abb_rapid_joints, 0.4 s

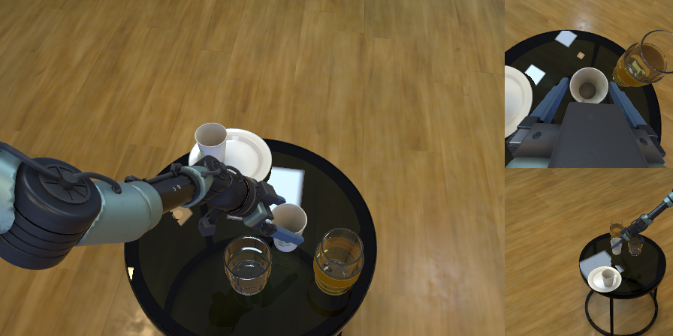R joints 58 56 -124 66 13 -33 86, 557 -152 563, 58 -18 -80, -29 -96 0, 80. Torso joints 521. Camera 228 -499 1336, 36 50 -79, 81 -59 -1
MoveAbsJ [57.6,56.1,-123.6,65.9,12.6,-32.9,86.3], vmax, fine, tool0;
g_MoveTo 80.0;
Set_torso [521.4];

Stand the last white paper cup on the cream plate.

MoveAbsJ [53.4,54.0,-121.9,58.0,13.5,-29.0,85.7], vmax, fine, tool0;
